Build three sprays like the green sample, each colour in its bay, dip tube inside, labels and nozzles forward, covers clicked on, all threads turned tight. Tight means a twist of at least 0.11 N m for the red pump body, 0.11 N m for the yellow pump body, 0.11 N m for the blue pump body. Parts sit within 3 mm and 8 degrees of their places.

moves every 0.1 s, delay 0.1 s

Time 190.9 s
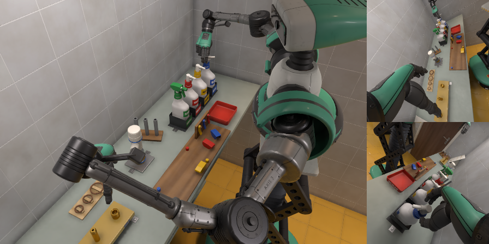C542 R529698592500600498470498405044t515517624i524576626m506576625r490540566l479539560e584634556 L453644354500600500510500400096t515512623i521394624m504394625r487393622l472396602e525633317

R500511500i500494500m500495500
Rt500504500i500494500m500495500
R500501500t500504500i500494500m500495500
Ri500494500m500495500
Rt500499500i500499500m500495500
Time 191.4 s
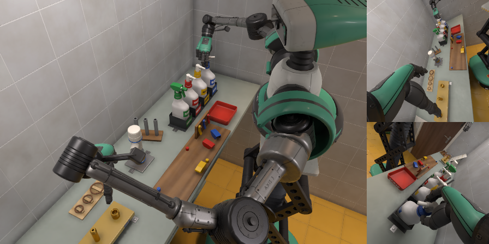C542 R529704592500600498470498405032t515522624i524569626m506570625r490540566l479539560e582637555 L453643354500600500510500400096t515512623i521394624m504394625r487393622l472396602e525633317

Rt500501500i499497500m500499500
Rt501512498i499493498m500496498r500501499l500500499
Rt502523494i498489496m500492496r500500497l501500497
hold
Rt502522494i498488497m500491497r500500497l501501497
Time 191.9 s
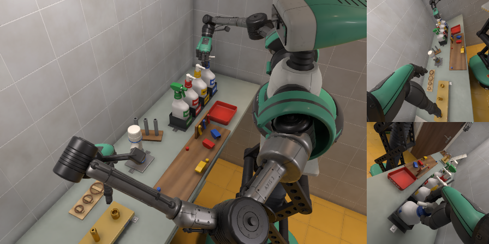C542 R529704592500600498470498405028t515523625i524566626m506566625r490540566l479539559e582637555 L453643354500600500510500400096t515512623i521394624m504394625r487393622l472396602e525633317

Rr500500497l501500497
R500499500500502500500r500500497l500500498
R500500500500510500500t501521494r500500497l500500498
R500500500500518500500
R501500500500522500500t502523494i498487496m499490496r500501497l500501498
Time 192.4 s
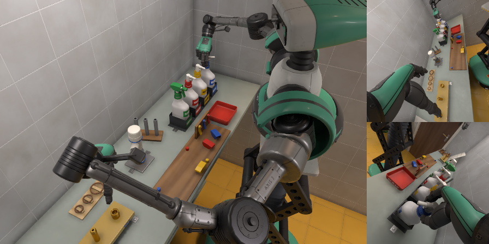C542 R529704592500600498464499407027t515524624i524566626m507566625r491540560l479539554e585636556 L453644354500600500510500400096t515512623i521394624m504394625r487393622l472396602e525633317

R501500500500524501500l500501498
R501500500500524501500
R500500500500523500500i498488496r499501498l500501499
R500500500500523500500t505525493i498487496m500488496l500501499
R500500500500524501500t507528491i498486495m500487495r499501499
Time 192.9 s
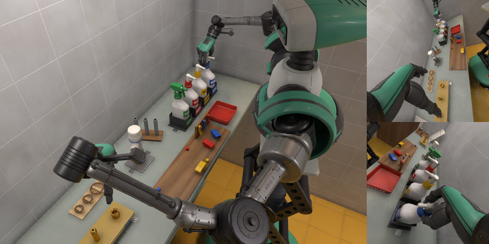C542 R529704592500600499429499429026t512524624i524565626m506566625r490541557l479541552e600633556 L453643354500600500510500400096t515512623i521394624m504394625r487393622l472396602e525633317

R500500500500524501500t508529490i498485495m500486494r500502499
R501500500500524500500t509529490m499486494
R501500500500524500500t510529490
R500500500500522500500e521497496
R500499500500514500500
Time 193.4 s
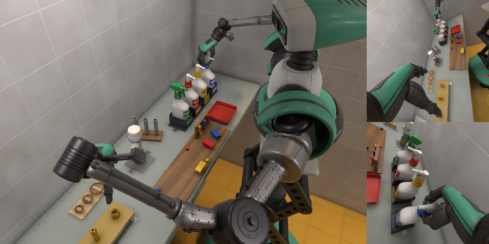C542 R529704592499600499406499465025t510525624i526564625m507567625r490543556l478541551e613630555 L453643354500600500510500400096t515512623i521394624m504394625r487393622l472396602e525633317

Rt515529490m499484493
hold
Rt518529490i496486495
Rt514522494i497490497m499488496
R500500500t505508499i499496499m499496499
R500501500500502500500t499500500i501500500m500501500
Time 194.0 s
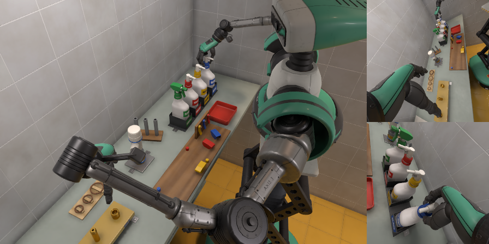C542 R529704592499600499403499476026t508525624i525564625m507567625r490543556l478541551e616630554 L453643354500600500510500400096t515512623i521394624m504394625r487393622l472396602e524634318

Rt499499500i500501500m500501500
R501499501t500499500i500502500m500502500
R501487501t501498500i500502500m500502500
R501474500t501497500i500503500m500503500
R500467499t504496500i499507500m500504500r500498504l500500502
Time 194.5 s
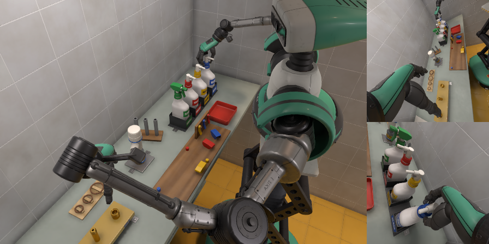C542 R529702592499600499403499478031t506522624i526566626m507570626r490543556l478541551e617629553 L453643354500600500510500400096t515512623i521394624m504394625r487393622l472396602e524634318

R500467498500498500500t506498501m499502500l500499503
R501470494500491500500t506500501i498504500r500498507l501498506
R501474488500483500500
R501477480500477500500t503501500r500500504l500500503
R501478473500474500500r500500502l500500502
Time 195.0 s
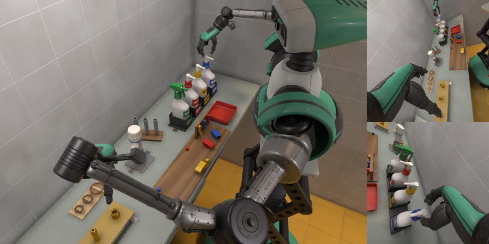C542 R530686589499600500406499466038t513520625i524573626m506573626r490540563l479539557e619628553 L453643354500600500510500400096t515512623i521394624m504394625r487393622l472396602e524634318

R502481468500472500500r500500502l500500502
R503484465500472499500
R503489463500472499500r500500501
R502493463500471500500
R502497462499471500500
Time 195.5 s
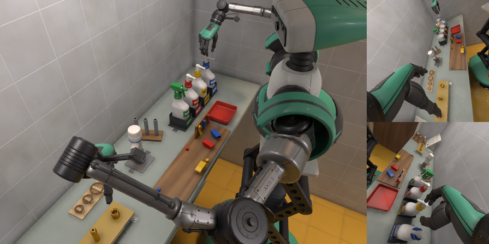C542 R531677573499600500434500425038t515520625i524573626m506573626r490541565l478539559e617628553 L453643354500600500510500400096t515512623i521394624m504394625r487393622l472396602e524634318

R503500462499472499500
R503504462500472499500
R503507462500472499500
R503510463500472499500
R503512464499472500500
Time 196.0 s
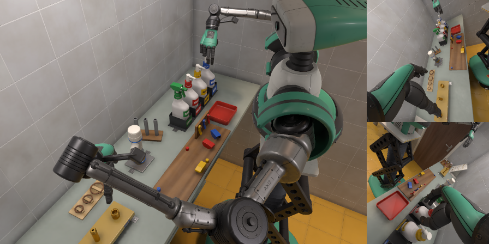C542 R532678553500600500480500402038t515520625i524573626m506573626r490541566l478539559e613629555 L453643354500600500510500400096t515512623i521394624m504394625r487393622l472396602e524634318

R503515465499472500500
R502517466500472499500
R502519468500472499500e479504504
R502520468500472500500e478503503
R503521469499472500500e477504502
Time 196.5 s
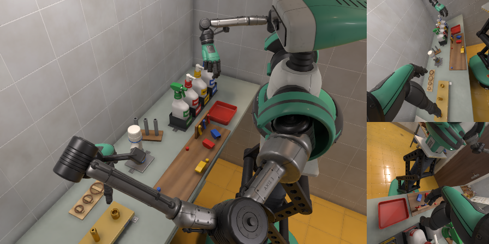C542 R534686534501600500532500405038t515520625i524573626m506573626r490541566l478539559e604631556 L453643354500600500510500400096t515512623i521394624m504394625r487393622l472396602e525634318

R503523470499473500500e475505501
R502524471500473500500
R502524472500472500500
R502526473500472499500
R502527474500472499500
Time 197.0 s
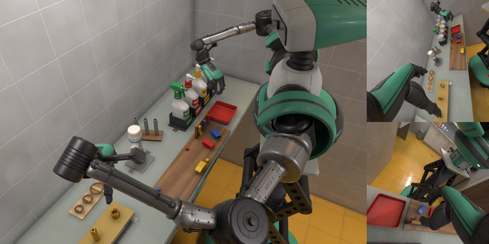C542 R535698518501600500575499433038t515520625i524573626m506573626r490541566l478539559e590634556 L453643354500600500510500400096t515512623i521394624m504394625r487393622l472396602e525633317

R502528475500472500500
R502529476499472500500
R503529477499472500500
R502530478500473500500
R502531479500473500500e469513485
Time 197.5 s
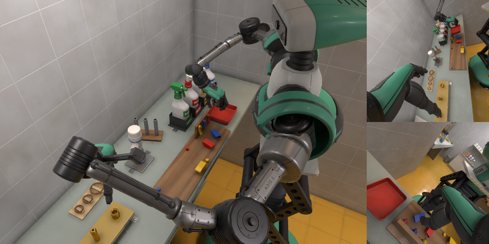C542 R536714505502600500598498480038t515520625i524573626m506573626r490541566l478539559e574641552 L453643354500600500510500400096t515512623i521394624m504394625r487393622l472396602e525633317

R502531480500472500500
R501531482499472500500
R502530484499474500500
R502526488500479500500
R501520493500484500500
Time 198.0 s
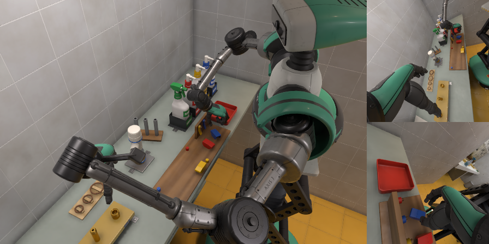C542 R537731495502600500595498530038t515520625i524573626m506573626r490541566l478539559e559650543 L453644354500600500510500400096t515512623i521394624m504394625r487393622l472396602e525633317

R500511497500491500500
R500503499
hold
hold
R501512500500501501500
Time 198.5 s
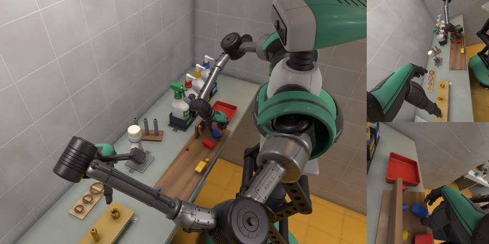C542 R537736493502600501590498544038t515520625i524573626m506573626r490541566l478539559e555653540 L453643354500600500510500400096t515512623i521394624m504394625r487393622l472396602e525633317

R502524500t500503500i500496500m500496500
R502524500t500506500i500494500m500494500
R500517501i500494500m500494500
R500509501t500505500i500494500m500494500
Rt500505500i500494500m500494500
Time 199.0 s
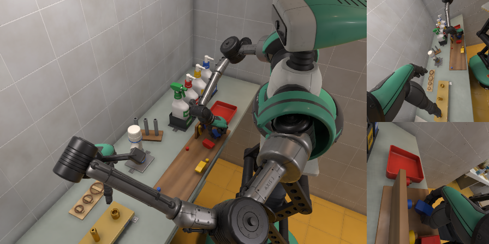C542 R537745493502600501590498543028t515525625i524568626m506568626r490541566l478539559e555657538 L453644354500600500510500400096t515512623i521394624m504394625r487393622l472396602e525633317

Rt500501499i500498499m500498499
Rt501510497i499496498m500496497r500500499l500500499
Rt502519494i499493497m500493496r500500497l500500497
Rt502523493i499490497m499491496l501500497
Rr500500497
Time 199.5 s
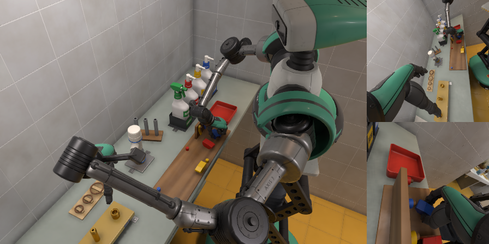C542 R537746493502600501590498543023t515527624i524565625m507565625r490541564l478540558e555657538 L453643354500600500510500400096t515512623i521394624m504394625r487393622l472396602e525633317

Rt502521494r500500497l501501498
R501498500500501500500i498490497m500490496l501501498
R501491500500504500500r500500497l500500498
R500483500500508500500l500500498
R500478502500516500500r500501497l500500498
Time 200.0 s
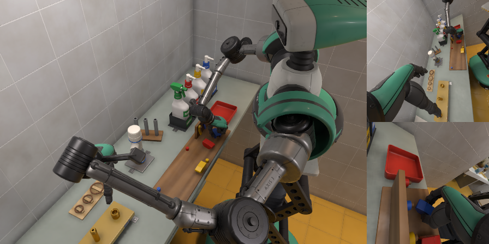C542 R537743493502600501592498540023t515527624i523565625m506565625r490540560l479540554e556656538 L453643354500600500510500400096t515512623i521394624m504394625r487393622l472396602e525633317

R499477504500523501500e512487513
R500477506500527500500m499490497l500501498
R500477506500528500500r499501498
R499478508500528500500
R499478508500528500500
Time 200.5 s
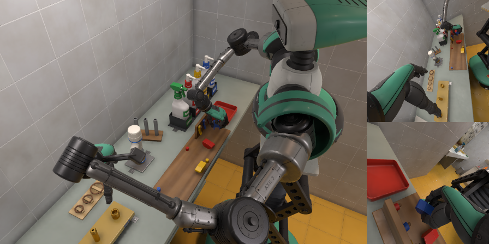C542 R537731496501600500600499496023t515527624i523565625m506565625r490542556l478541551e563650545 L453644354500600500510500400096t515512623i521394624m504394625r487393622l472396602e525633317

R500478509501528500500
R500478510501528500500
R500478511500528500500
R499479511500528500500
R499479511500528500500
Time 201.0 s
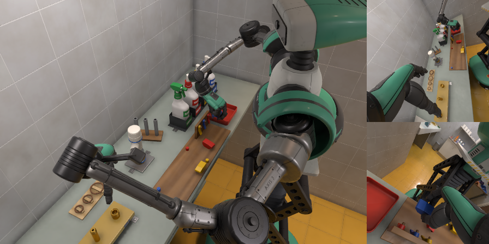C542 R537719501501600501585499447023t515527624i523565625m506565625r490542556l478541551e576644552 L453644354500600500510500400096t515512623i521394624m504394625r487393622l472396602e525633317

R499479512500527500500
R499480513500527500500
R499480513500528500500
R499480513500528500500
R500480514500528500500
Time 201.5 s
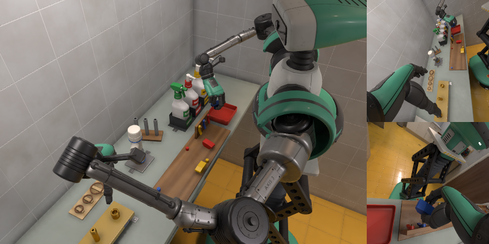C542 R536709507502600501548500412023t515527624i523565625m506565625r490542556l478541551e592637556 L453643354500600500510500400096t515512623i521394624m504394625r487393622l472396602e525633317

R499481514500528501500
R499481514500528501500
R499481515500528500500t501520494r500501500l500501500
R499482516500528500500
R499482516501528500500e531492494
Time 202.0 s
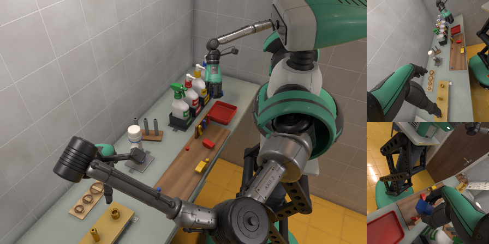C542 R536698515501600500498500400023t515527624i523565625m506565625r490542556l478542551e609630555 L453643354500600500510500400096t515512623i521394624m504394625r487393622l472396602e525633317

R499482516501528500500e530493491
R499483516500528500500e528493490
R499484517500527500500e526493490
R499484518500527501500e524494489
R498483518500528501500e525493488
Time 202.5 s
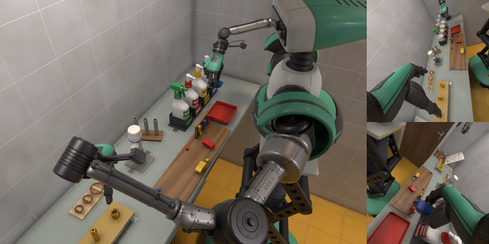C542 R535689524502600501449501414023t515527624i523565625m506565625r490543556l478542551e625626551 L453643354500600500510500400096t515512623i521394624m504394625r487393622l472396602e524634318

R499485518500528500500
R499487517501526500500
R499490511501516500500
R500497504500506500500
hold
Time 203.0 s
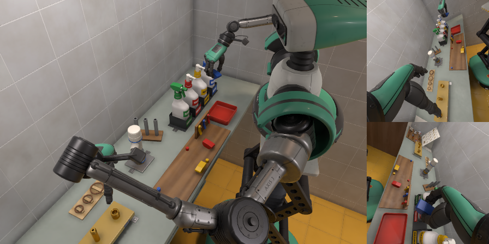C542 R535683532501600501419502441023t515527624i523565625m506565625r490543556l478542551e635622545 L453643354500600500510500400096t515512623i521394624m504394625r487393622l472396602e525634317

hold
hold
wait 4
R500495508500511500500
R499489516500523500500
R499487520500528500500
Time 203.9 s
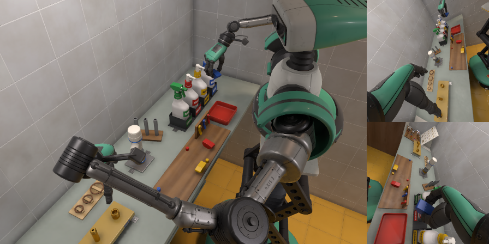C542 R535682533501600501416501446023t515527624i523565625m506565625r490543556l478542551e636622544 L453644354500600500510500400096t515512623i521394624m504394625r487393622l472396602e525634317

R499487520501528501500
R499488521501528501500
R498489522500528500500e507492494
R498491522500528500500e501495497
R498492522501528500500
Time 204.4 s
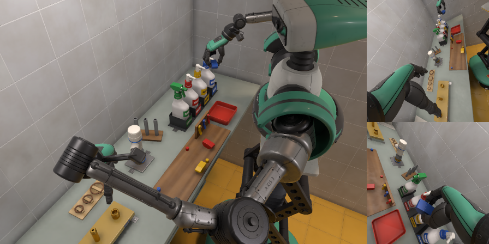C542 R534676544501600500400501495023t515527624i523565625m506565625r490543556l478542551e641617540 L453643354500600500510500400096t515512623i521394624m504394625r487393622l472396602e525634317

R498493523501529500500
R498493523500529500500
R498494523500528501500
R498496523500528500500
R498498524501528500500
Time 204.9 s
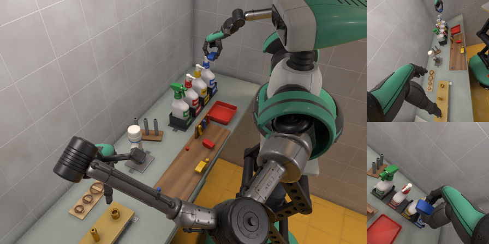C542 R533672556501600501411501545023t515527624i523565625m506565625r490543556l478542551e639614540 L453643354500600500510500400096t515512623i521394624m504394625r487393622l472396602e525633317

R498499524501528500500
R498500524501528500500e485507512
R498502523500529500500e481510514
R498503523500529500500
R498504523501528500500
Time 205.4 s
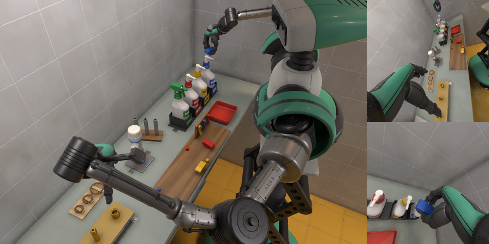C542 R532672569501600501445500584023t515527624i523565625m506565625r490543556l478542551e631616546 L453644354500600500510500400096t515512623i521394624m504394625r487393622l472396602e525634317

R498507523501528500500
R498508522501528500500
R498510521501528500500
R498511521501527500500
R498512519500526500500
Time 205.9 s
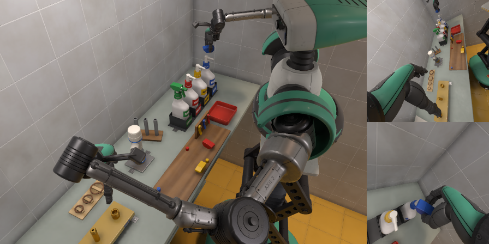C542 R531676581501600501494499600023t515527624i523565625m506565625r490543556l478542551e618622553 L453643354500600500510500400096t515512623i521394624m504394625r487393622l472396602e525633317

R498512516500524500500
R499512514501522500500
R499511512501520500500
R500511510501518500500
R500512508500517500500
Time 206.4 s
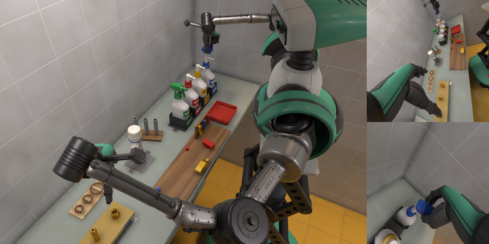C542 R531682590501600501537499593023t515527624i523565625m506565625r490543556l478542551e606630556 L453643354500600500510500400096t515512623i521394624m504394625r487393622l472396602e525633317

R500511506500515500500
R499508503501511500500
R499504501501506500500
Rt500520494m500490496
hold
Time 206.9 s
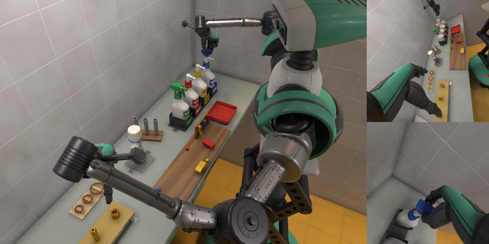C542 R530687592501600501557498582023t515527624i523565625m506565625r490543556l478542551e599634556 L453643354500600500510500400096t515512623i521394624m504394625r487393622l472396602e525633317

hold
hold
R498500501499500500500
R496501501498501499500
R497505501
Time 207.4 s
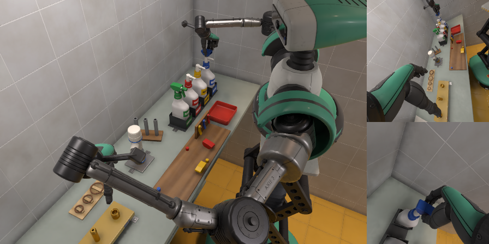C542 R530687592501600501558498582023t514527624i523565625m506565625r490543556l478542551e599634556 L453643354500600500510500400096t515512623i521394624m504394625r487393622l472396602e525633317

R499509500
R501511500
R501511500
R500512500
R500511500
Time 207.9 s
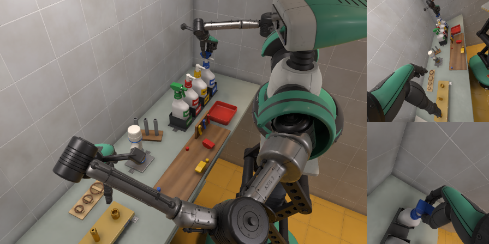C542 R529692593502600500558499581023t514527624i523565625m506565625r490543556l478542551e597636556 L453643354500600500510500400096t515512623i521394624m504394625r487393622l472396602e525633317

R500507500
Rt502520494
hold
hold
R500502500t504530489i498485496m499485493
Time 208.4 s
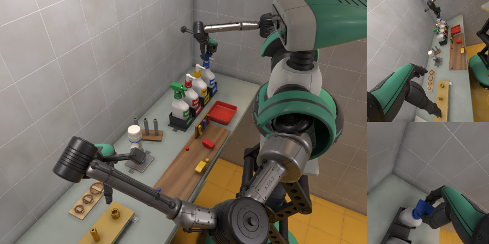C542 R529695593502600500558499581023t514527624i523565625m506565625r490543556l478542551e597636556 L453643354500600500510500400096t515512623i521394624m504394625r487393622l472396602e525633317

R500504500t505536484i498482494m499482491
R500507500t505537484i498481494m499481491
R500510500500500500500t505538483i498481493
R500513500
R500515500
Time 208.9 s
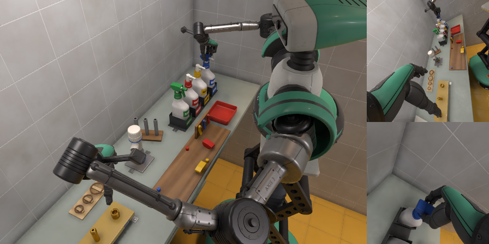C542 R529695593502600501559499581021t514528624i524564625m505565625r490543556l478542551e597636556 L453644354500600501510501400096t515512623i521394624m504394625r487393622l472396602e525633317

R500516500
hold
hold
R500507500t505536485m500482493
R500499500t505534486i497483494m500483493
R500497501t504532487i497484494m500484493
